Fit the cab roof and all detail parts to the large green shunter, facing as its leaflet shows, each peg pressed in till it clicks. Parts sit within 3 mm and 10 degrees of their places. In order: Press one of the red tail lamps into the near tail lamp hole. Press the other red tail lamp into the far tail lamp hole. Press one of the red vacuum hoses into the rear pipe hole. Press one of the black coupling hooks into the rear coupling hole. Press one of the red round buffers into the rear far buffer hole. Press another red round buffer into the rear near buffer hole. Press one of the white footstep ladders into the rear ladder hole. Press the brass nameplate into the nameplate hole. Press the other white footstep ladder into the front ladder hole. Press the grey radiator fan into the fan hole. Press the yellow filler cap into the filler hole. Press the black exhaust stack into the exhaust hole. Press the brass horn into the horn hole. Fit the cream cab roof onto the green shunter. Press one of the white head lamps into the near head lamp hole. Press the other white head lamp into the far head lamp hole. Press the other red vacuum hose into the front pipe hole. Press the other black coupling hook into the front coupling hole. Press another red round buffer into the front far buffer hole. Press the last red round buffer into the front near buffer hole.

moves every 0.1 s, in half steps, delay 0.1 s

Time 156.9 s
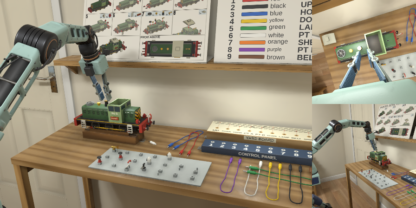C517 R439589572515594530592498461025e416521467

R517548414
R523564422
R526572428500498500500
R525580436501498501500
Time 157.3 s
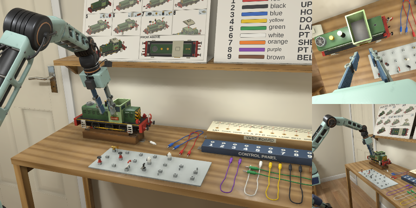C517 R444600554515594529591498459040e418510452

R525582444500498503500
R523578454500498503500
R517568465
R512554475501498501500
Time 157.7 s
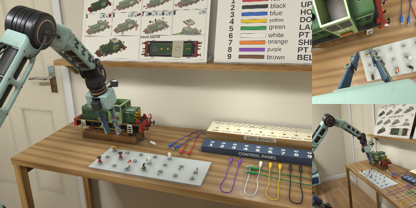C517 R449618542514594531592499461040e423509447

R508540485
R503522492
R500510497
hold
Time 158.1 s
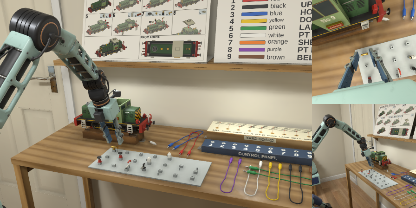C517 R450624540513594531592500462040e425510447

hold
hold
R499516499
R497530497
R496530498
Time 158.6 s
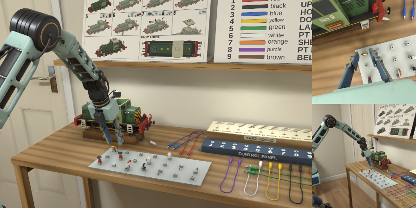C517 R450626540513594531592500462040e425511449

R497518500
R500508500
hold
hold
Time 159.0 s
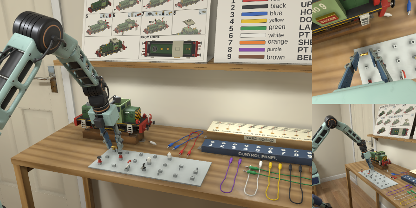C517 R450630540513594531592500462040e425512450

R499500499500500500460
hold
R500500500
hold
hold
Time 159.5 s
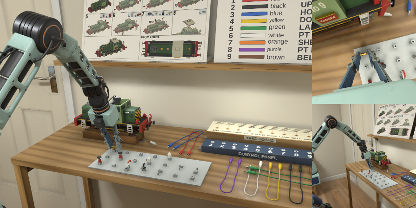C517 R450630540513594531592500462027e425512450

hold
hold
R500496500
R500490500
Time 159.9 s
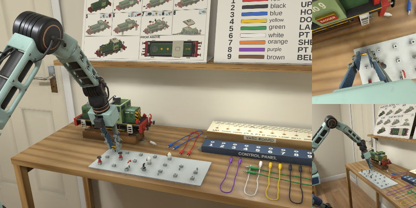C517 R450630540513594531592500462026e425512450

R500480500
R500476500
R500484500
hold
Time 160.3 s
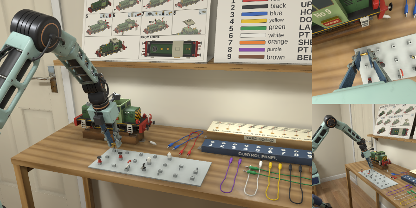C517 R450626540513594531592500462026e424510448

hold
R508474509e507498493
R519446518e508496488
R531424528499500499500e507500493
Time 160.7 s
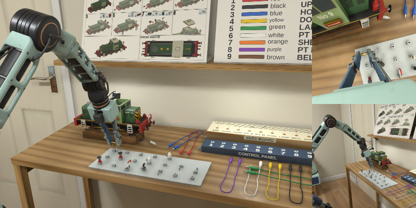C517 R450624541513594531592500462026e425510447

R537418537497500500500
R542416546
R546416553
R543422561
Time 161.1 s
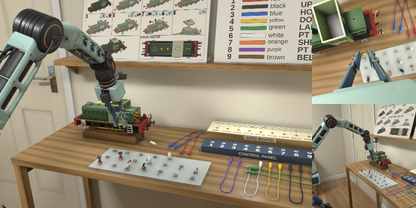C517 R459604549513595530592499462026e428513449

R541432568
R534454569
R526478563503500497500
R515498549
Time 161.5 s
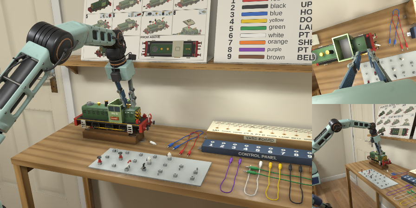C517 R467591563512595530592500462026e430524461

R507508531
R502508517
hold
R500500500503500500500
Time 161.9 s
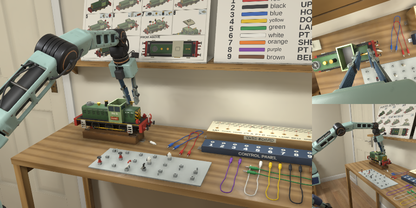C517 R468592569513594531592499462026e430528465

hold
hold
R498506504
R495510507
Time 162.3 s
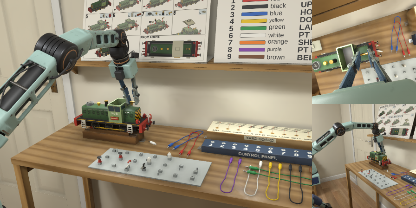C517 R468592569513594532592500462026e430527465

R496512504
R499510501
R500512500
R500516500
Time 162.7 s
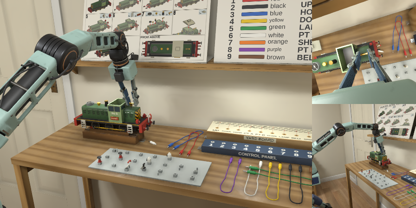C517 R468594570513594532592500462026e430528465

R500514500
hold
hold
R500518500
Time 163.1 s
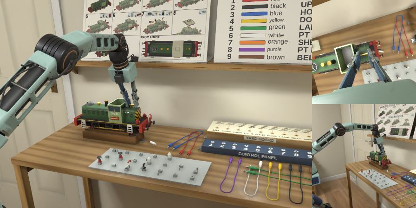C517 R468596570513594532592500462026e430528465

R500528500
R500538500
R500542500
R500536500
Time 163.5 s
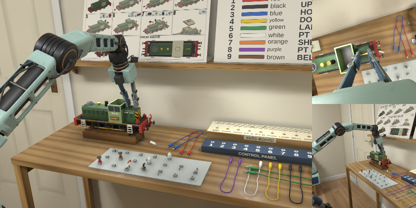C517 R468597570514593533592500462026e430527464

R500534500
R500520500
R500506500
R500500500
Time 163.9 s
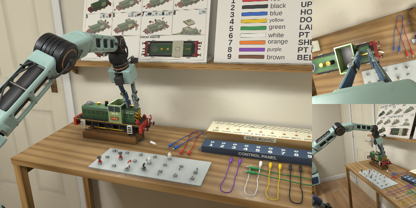C517 R468597570514593533592500462026e430528465

R500498500
hold
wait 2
R500498500500500500510
R500498500500500500507
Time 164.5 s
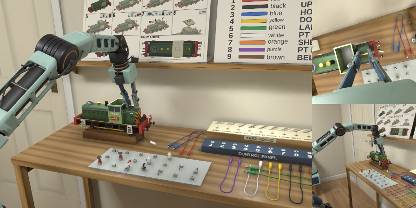C517 R468597570513594532592500462026e430528465

hold
hold
R497498500
R499492501
